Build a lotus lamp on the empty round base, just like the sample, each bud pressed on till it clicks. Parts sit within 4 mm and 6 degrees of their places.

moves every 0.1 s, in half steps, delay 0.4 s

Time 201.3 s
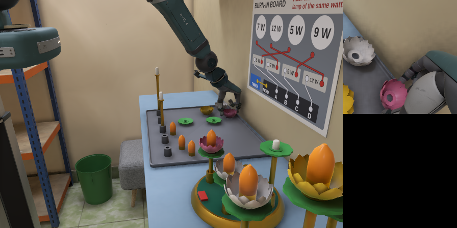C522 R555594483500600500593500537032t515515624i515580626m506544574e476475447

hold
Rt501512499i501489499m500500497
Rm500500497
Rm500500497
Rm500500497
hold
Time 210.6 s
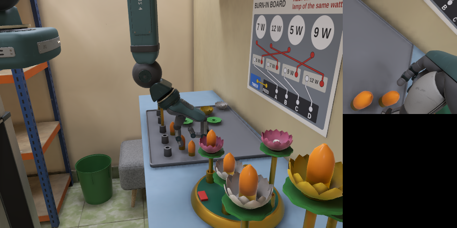C522 R513591412500600500600500493028t515517625i515576626m506544574e476451411

Rt500504500i500494500
Rt500504500i500493500
Rt500505500i500493500
Rt500505500i501493500
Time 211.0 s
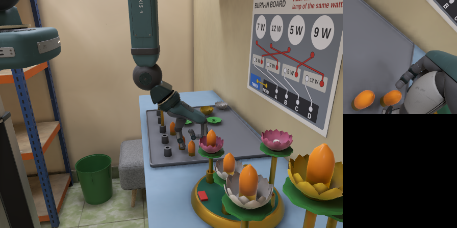C522 R513592412500600500600500493020t515521625i515569626m506544574e476451411

Rt500505500i501493500
Rt500505500i501493500
Rt500504499i500495498
Rt500510497i501490496m500500498
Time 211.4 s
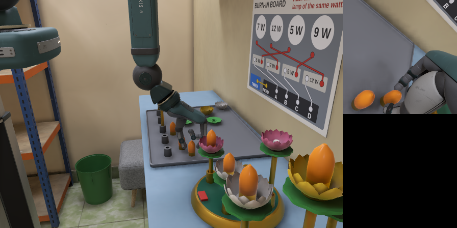C522 R513592412500600500600500493011t515526625i516561626m506544574e476451411

Rt501516495i502485493m500500497
Rt501517495i503485494
Rt501517495i503484494m500500497
Rm500500497
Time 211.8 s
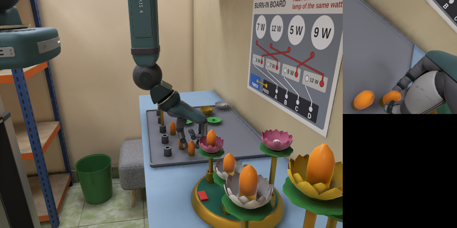C522 R513591412500600500600500493009t515527625i516559626m506544574e476451411

Rm500500497
Rm500500497
R500496500
R503478493m500500497
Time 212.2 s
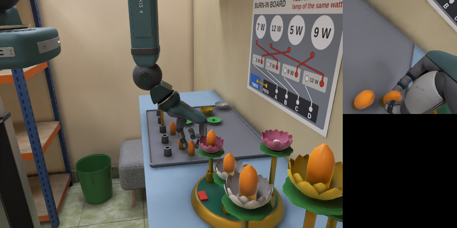C522 R513592412500600500600500493007t515529624i516558625m506544570e476451411

R507456486500504500500
R519440466500508500500m500500497
R528432448500512500500
R535432437500514500500
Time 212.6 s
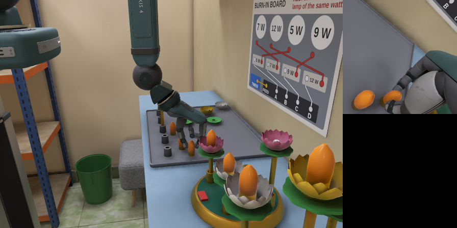C522 R514590411500600500600500493007t515529624i516558625m507544567e475449410

R539434432500514500500t502516495m500501498
R540436429500514500500
R540438426498512501500
R539440424498512501500
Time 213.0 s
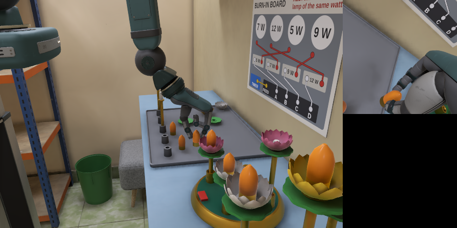C522 R518577403501600500599499486007t515529624i516558625m507544564e468438405

R541442423500514500500
R541446423500512500500
R543448422500512500500
R543450420500512500500
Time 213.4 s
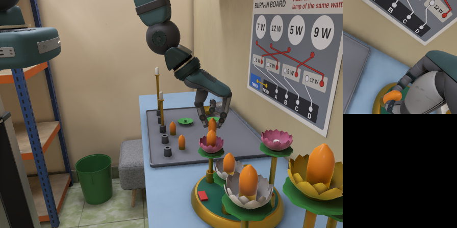C522 R527564388500600500597500477008t516529624i516559626m507545563e462430399

R542454418500510500500
R543462420499510498500
R543474422499510498500
R530500440500508500500
